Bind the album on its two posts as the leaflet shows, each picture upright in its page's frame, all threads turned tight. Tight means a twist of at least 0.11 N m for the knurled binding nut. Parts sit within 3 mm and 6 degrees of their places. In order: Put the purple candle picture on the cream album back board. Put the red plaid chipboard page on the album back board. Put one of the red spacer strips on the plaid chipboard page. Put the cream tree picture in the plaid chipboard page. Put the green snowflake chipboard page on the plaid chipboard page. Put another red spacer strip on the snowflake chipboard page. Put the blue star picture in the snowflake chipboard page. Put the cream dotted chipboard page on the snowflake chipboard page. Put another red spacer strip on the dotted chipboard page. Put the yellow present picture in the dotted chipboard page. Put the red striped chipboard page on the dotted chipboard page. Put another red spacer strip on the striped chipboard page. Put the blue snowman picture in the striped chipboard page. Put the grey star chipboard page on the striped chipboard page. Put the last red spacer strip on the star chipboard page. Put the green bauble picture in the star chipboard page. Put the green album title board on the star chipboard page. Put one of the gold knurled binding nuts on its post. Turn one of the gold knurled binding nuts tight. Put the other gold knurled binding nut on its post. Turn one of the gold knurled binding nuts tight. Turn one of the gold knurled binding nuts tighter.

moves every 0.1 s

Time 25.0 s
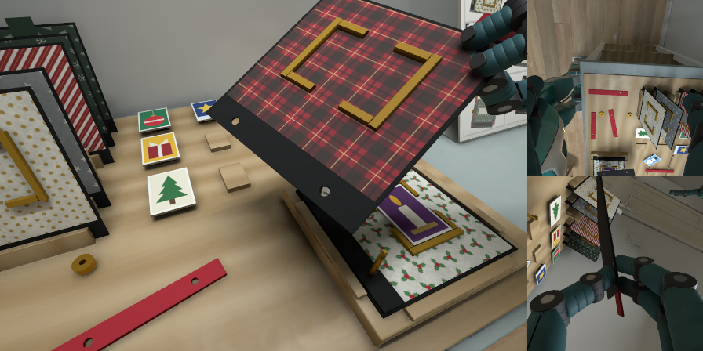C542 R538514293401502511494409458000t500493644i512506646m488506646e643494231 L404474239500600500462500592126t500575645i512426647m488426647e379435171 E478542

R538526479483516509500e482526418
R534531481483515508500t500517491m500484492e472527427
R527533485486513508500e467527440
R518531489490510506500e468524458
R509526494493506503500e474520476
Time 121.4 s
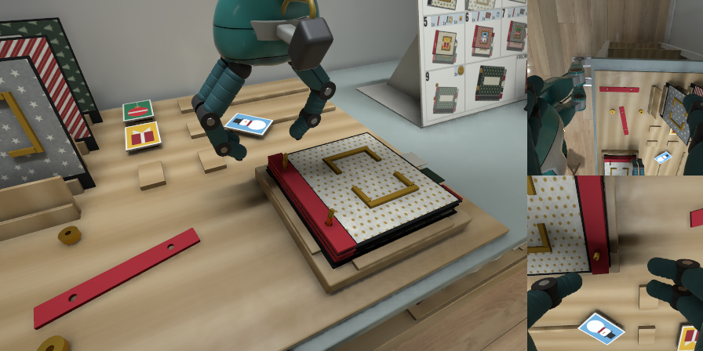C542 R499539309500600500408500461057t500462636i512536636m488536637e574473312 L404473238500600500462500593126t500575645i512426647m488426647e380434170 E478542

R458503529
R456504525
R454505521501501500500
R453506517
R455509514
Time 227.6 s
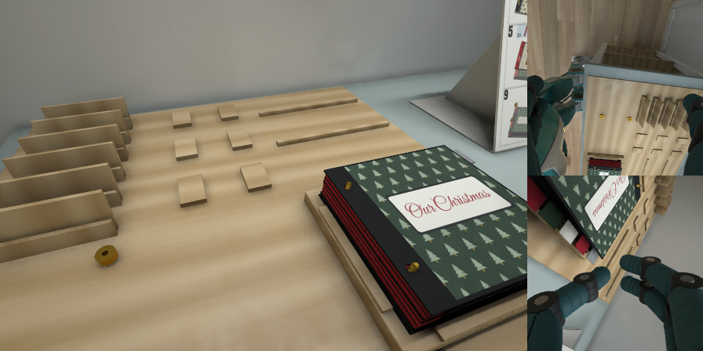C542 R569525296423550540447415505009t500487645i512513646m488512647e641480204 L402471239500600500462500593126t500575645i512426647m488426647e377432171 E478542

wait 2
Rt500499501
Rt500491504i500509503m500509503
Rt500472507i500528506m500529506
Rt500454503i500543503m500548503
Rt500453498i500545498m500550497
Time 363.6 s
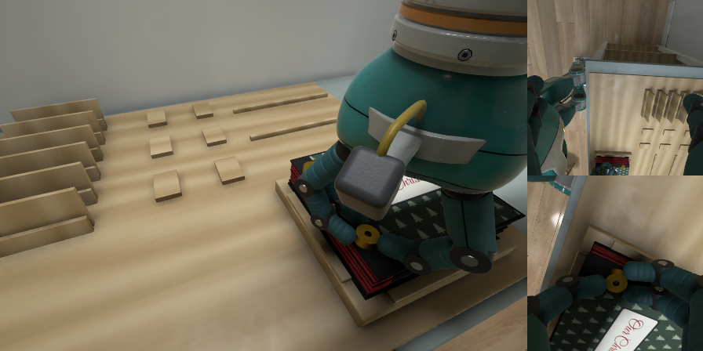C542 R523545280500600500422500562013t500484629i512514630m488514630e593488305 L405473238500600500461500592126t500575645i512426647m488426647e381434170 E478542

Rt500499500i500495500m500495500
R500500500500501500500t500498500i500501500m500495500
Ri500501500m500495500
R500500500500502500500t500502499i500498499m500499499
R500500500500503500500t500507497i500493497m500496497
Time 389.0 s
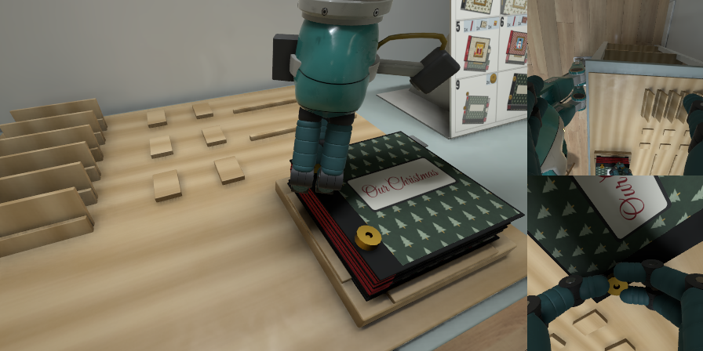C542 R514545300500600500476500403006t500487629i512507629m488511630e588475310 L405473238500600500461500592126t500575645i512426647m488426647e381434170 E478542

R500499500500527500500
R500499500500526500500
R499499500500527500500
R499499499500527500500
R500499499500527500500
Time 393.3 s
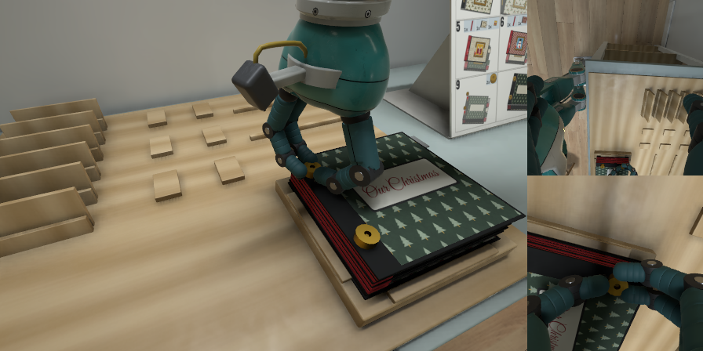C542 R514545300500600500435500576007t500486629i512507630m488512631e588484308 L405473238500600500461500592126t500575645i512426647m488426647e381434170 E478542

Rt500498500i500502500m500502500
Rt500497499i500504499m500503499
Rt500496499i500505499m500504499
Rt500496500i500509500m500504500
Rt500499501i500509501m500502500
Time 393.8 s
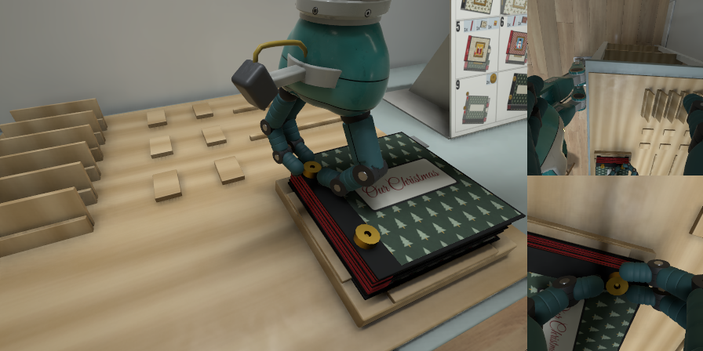C542 R514545300500600500435500576017t500481628i512513630m488517630e588484308 L405473238500600500461500592126t500575645i512426647m488426647e381434170 E478542

Ri500505501
hold
hold
R501499500
R501499501500499500500
R500499501500497500500
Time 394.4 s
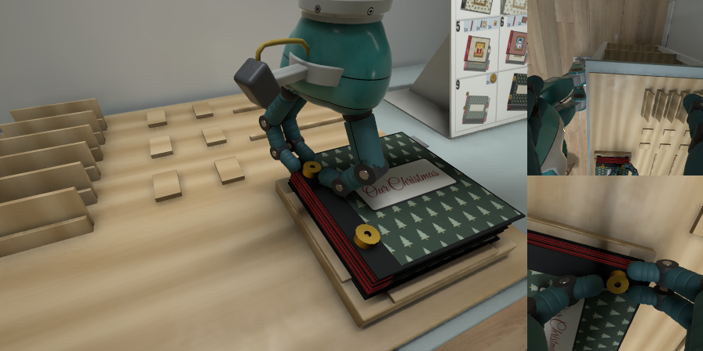C542 R514545300500600500434500575020t500481629i512518630m488518630e588484308 L405473238500600500461500592126t500575645i512426647m488426647e381434170 E478542

R500499501500496500500
R500500500500493500500
R500500500500487500500
R500500500500480500500
R500501500500477500500
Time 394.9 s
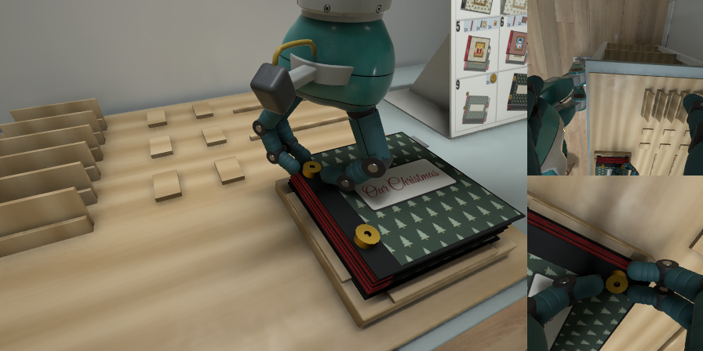C542 R514545300500600500418500557020t500481629i512518630m488518630e588483308 L405473238500600500461500592126t500575645i512426647m488426647e381434170 E478542

R500501500500485500500
R500500500500495500500
hold
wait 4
R500501500
hold
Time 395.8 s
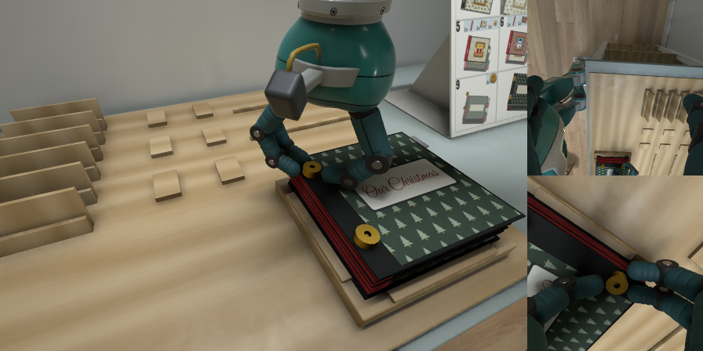C542 R514545300500600500413500549020t500481629i512518630m488518630e588483308 L405473238500600500461500592126t500575645i512426647m488426647e381434170 E478542

hold
Rt500502500i500499500
R500500501t500506500i500495500m500495500
R501500502
Ri500495500m500495500
R500500501500501500500t500498500i500495500m500495500
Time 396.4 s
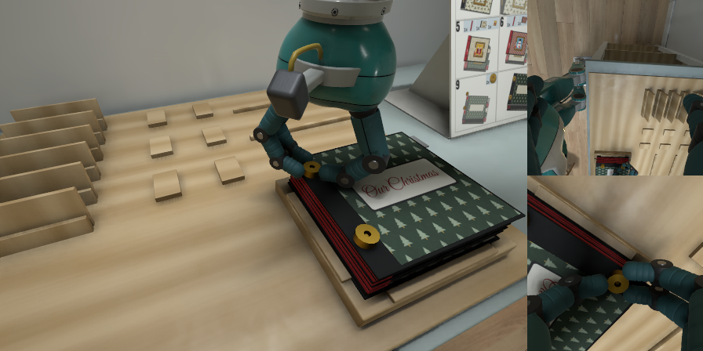C542 R514545300500600500413500549011t500486630i512514631m488514631e589483308 L405473238500600500461500592126t500575645i512426647m488426647e381434170 E478542

Rt500499500i500499500m500499500
R500500501500501500500t500505497i500497498m500497498
R500500500500501500500t500511494i500493496m500494496
R500500500500502500500t500514491i500490494m500491494
R500499501500505500500t500512492m500492495
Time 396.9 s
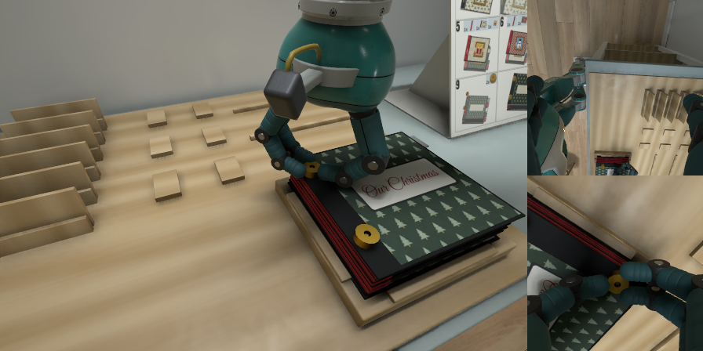C542 R514545300500600500414500552007t500487629i512512630m488511629e588483308 L405473238500600500461500592126t500575645i512426647m488426647e381434170 E478542

R499499501500508500500t500513493i500489495m500491496
R499499501500511500500t500512493
R499499501500515500500m500491496
R499499501500517500500
R499499501500517500500
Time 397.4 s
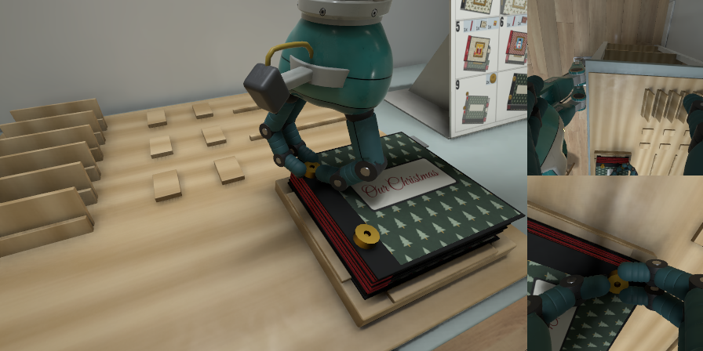C542 R514545300500600500428500570006t500487629i512510630m488510630e588484308 L405473238500600500461500592126t500575645i512426647m488426647e381434170 E478542

R499499501500517500500
R499499501500517500500
R500499501500517500500
R500500502500516500500
R500500502500510500500
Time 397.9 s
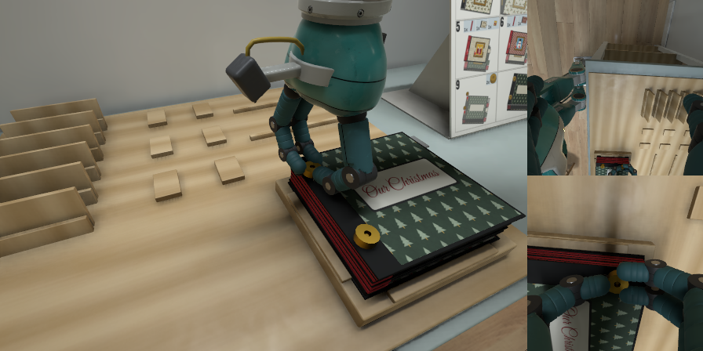C542 R514545300500600500452500588006t500487629i512509630m488511630e589486308 L405473238500600500461500592126t500575645i512426647m488426647e381434170 E478542

hold
hold
R500500500500500500500
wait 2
R500500501
Rt500511494i500493496
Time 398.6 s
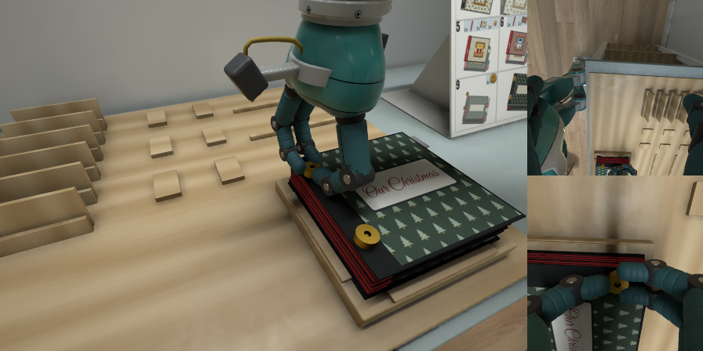C542 R514545300500600500454500589006t500487629i512509630m488511630e589486307 L405473238500600500461500592126t500575645i512426647m488426647e381434170 E478542

Rt500505497i500497498m500496498
Rt500499500i500501500m500501500
Rt500498500i500502500m500502500
Rt500497500i500503500m500503500
Rt500497500i500504500m500504500
Rt500493501i500509500m500507500
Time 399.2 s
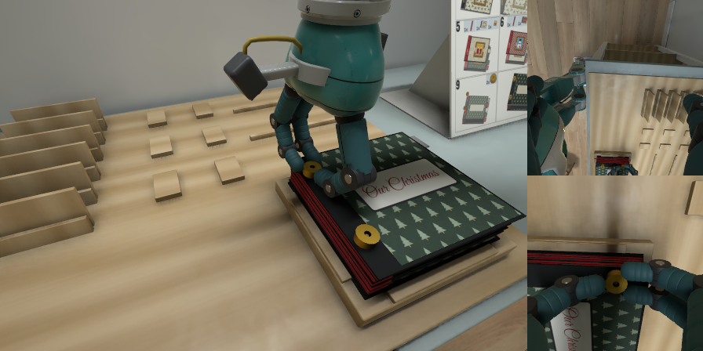C542 R514545300500600500454500589015t500483629i512514630m488515630e588486307 L405473238500600500461500592126t500575645i512426647m488426647e381434170 E478542

Rt500493500i500510500
Ri500506500
Ri500501500
Rt500500501
R500499500t500501500
R500498501500501500500t500502500
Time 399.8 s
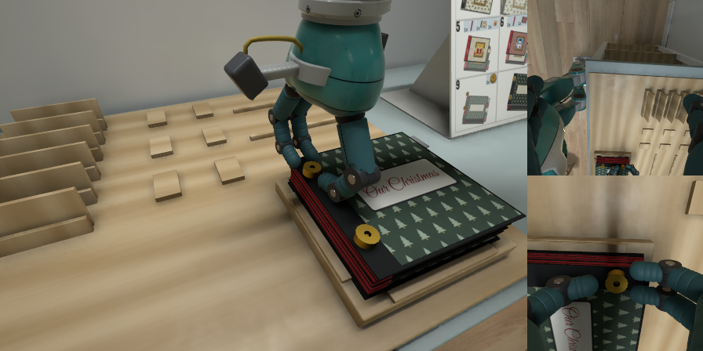C542 R514545300500600500454500589026t500477630i512520630m488520630e589486307 L405473238500600500461500592126t500575645i512426647m488426647e381434170 E478542

R500491500500499500500t500502500
R500484499500494500500
R503481491500483500500
R507484481500472500500
R510490476500464500500
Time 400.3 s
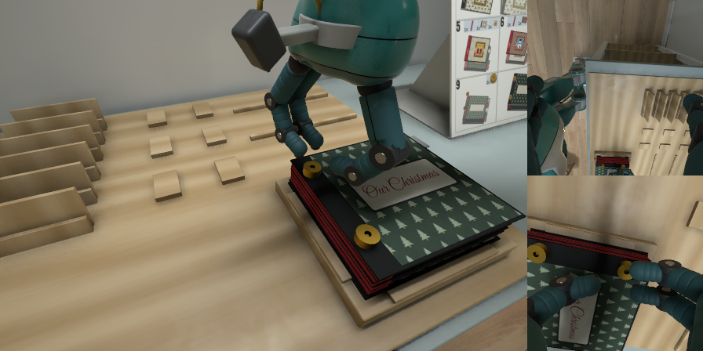C542 R515537296500600500435500576024t500479630i512520630m488520630e590481308 L405473238500600500461500592126t500575645i512426647m488426647e381434170 E478542

R511497473500462500500
R510502473500463500500
R510504476500466500500
R508506479500470500500
R507508482500474500500
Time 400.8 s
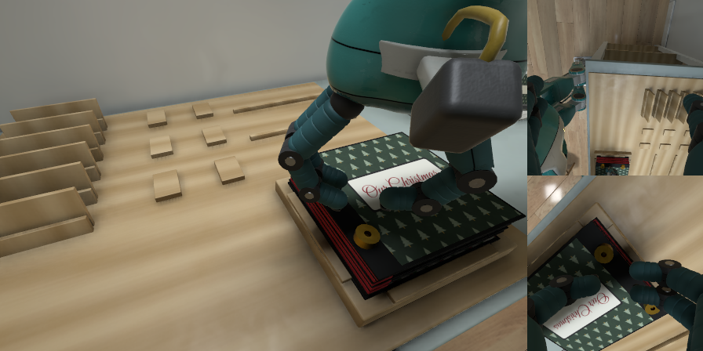C542 R521538283499600500402499520024t500479630i512520630m488520630e592481307 L405473238500600500461500592126t500575645i512426647m488426647e381434170 E478542

R504510488499484499500
R502512495499493499500
R501512499
R501510500
R500506500
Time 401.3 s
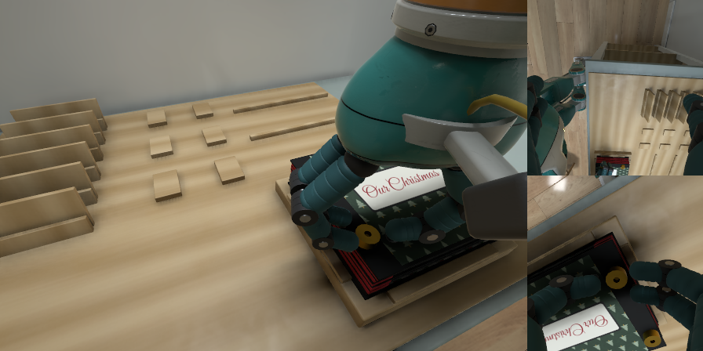C542 R522544280500600499400500504024t500479630i512520630m488520630e592484307 L405473238500600500461500592126t500575645i512426647m488426647e381434170 E478542

hold
hold
Rt500502500i500498500m500498500
R500501500t500505500i500495500m500495500
hold
R500500500501501500500t500504500i500495500m500495500
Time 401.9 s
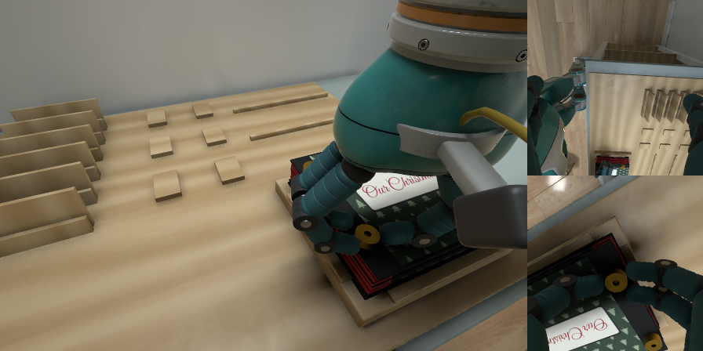C542 R522545280500600499400500504017t500483630i512516630m488517630e592485306 L405473238500600500461500592126t500575645i512426647m488426647e381434170 E478542

Rt500503500i500495500m500495500
Rt500498499i500495500m500495500
Rt500498499i500501500m500495500
R500500500500501500500i500501500m500495500
R500500500500502500500i500499500m500501500
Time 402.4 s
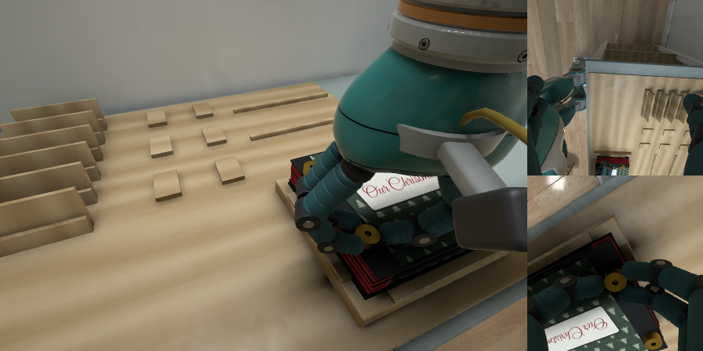C542 R522545280500600500400500506013t500482629i512514631m488510631e592485306 L405473238500600500461500592126t500575645i512426647m488426647e381434170 E478542

R500500500499502500500t500505498i500495498m500497498
R501500499499504500500t500509496i500492496m500495496
R501500500500507500500t500507497i500494497m500496497
R500500500500511500500t500506497i500494497m500496498
R499500500500514500500t500507497i500492496m500495498
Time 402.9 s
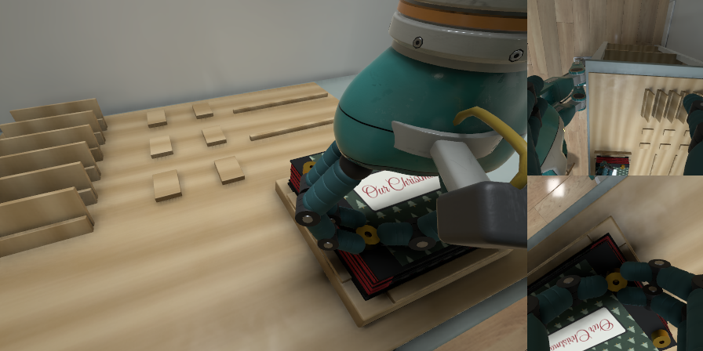C542 R522545280500600500401500517009t500485628i512512630m488509629e592486306 L405473238500600500461500592126t500575645i512426647m488426647e381434170 E478542

R499500500500516500500t500508496
R499500500500516500500i500491495
R499500500500515501500t500510494i500491495m500494497
R499500500500515501500t500511493i500490494m500492496
R499500500500516500500t500512493
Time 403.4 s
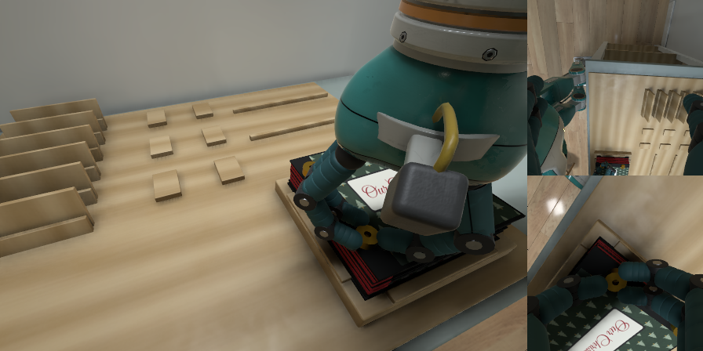C542 R522545280499600500410500544008t500485628i512511630m488509629e593488305 L405473238500600500461500592126t500575645i512426647m488426647e381434170 E478542

R499500500500515500500m500491495
R499500500500509500500
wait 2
Rt500509495i500494496m500492497
Rt500503499i500498499m500497499
Rt500499500i500501500m500501500
Rt500498500i500502500m500502500
Rt500497500i500504500m500504500
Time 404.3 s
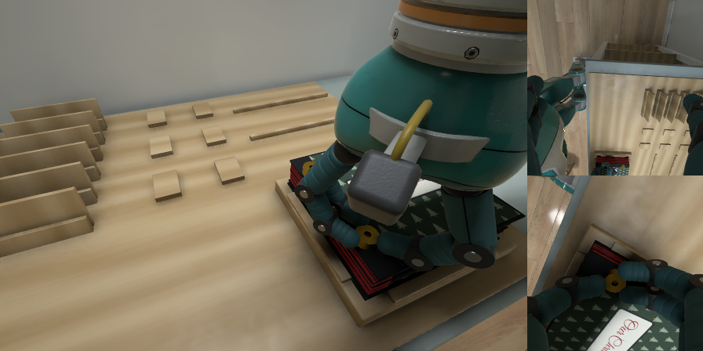C542 R522545279500600500417500556011t500483629i512511631m488511630e593489305 L405473238500600500461500592126t500575645i512426647m488426647e381434170 E478542

Rt500496500i500505500m500505500
Rt500491501i500512500m500510501
Ri500510500m500509501
Rt500497500
hold
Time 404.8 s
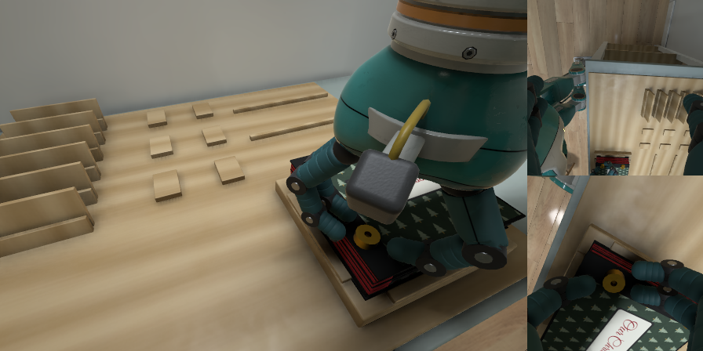C542 R522545280500600500417500556030t500475630i512522631m488521631e593489305 L405473238500600500461500592126t500575645i512426647m488426647e381434170 E478542

Rt500501500
Rm500501500
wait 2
R500499500
R500492500
R501484501
R502476504
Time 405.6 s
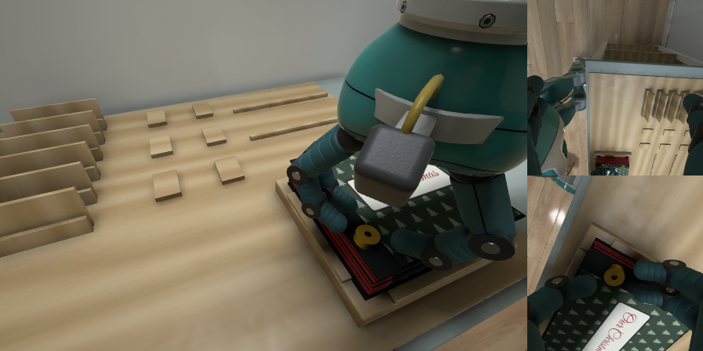C542 R522541280500600500417500556031t500476630i512523631m488523631e593487306 L405473238500600500461500592126t500575645i512426647m488426647e381434170 E478542

R503471507
R505464514
R507461518
R508463519
R507468516
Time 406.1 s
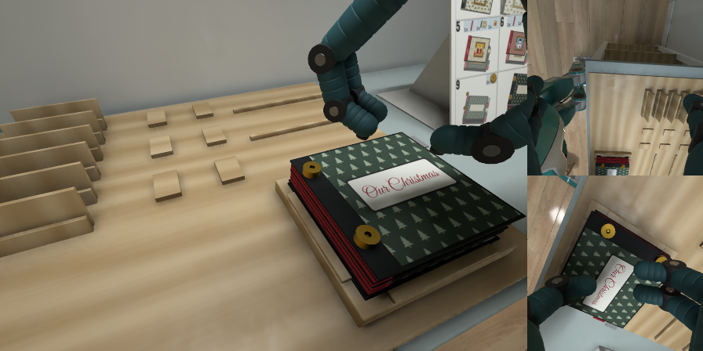C542 R525522287499600500417499556031t500476630i512523631m488523631e597473307 L405473238500600500461500592126t500575645i512426647m488426647e381434170 E478542

R505476512
R503484509
R502492505
hold
hold
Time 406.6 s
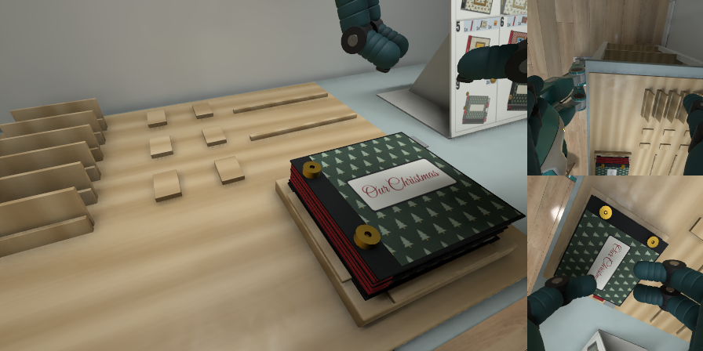C542 R527515291500600500417500556031t500476630i512523631m488523631e600467306 L405473238500600500461500592126t500575645i512426647m488426647e381434170 E478542

hold
hold
hold
hold
hold
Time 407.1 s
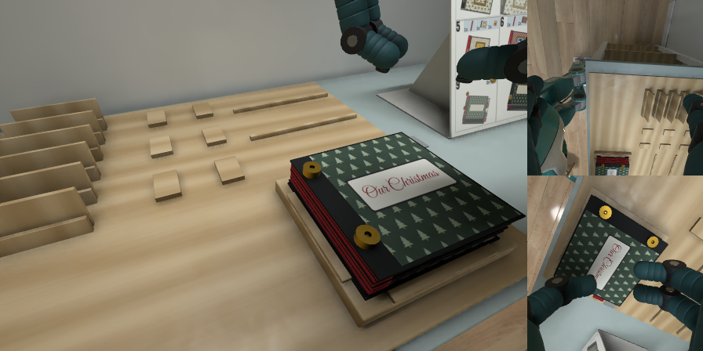C542 R527515291500600500417500556031t500476630i512523631m488523631e600467306 L405473238500600500461500592126t500575645i512426647m488426647e381434170 E478542

hold
hold
hold
hold
hold
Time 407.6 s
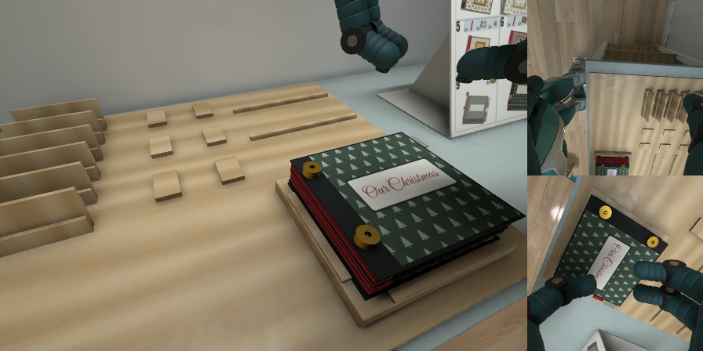C542 R527515291500600500417500556031t500476630i512523631m488523631e600467306 L405473238500600500461500592126t500575645i512426647m488426647e381434170 E478542

done
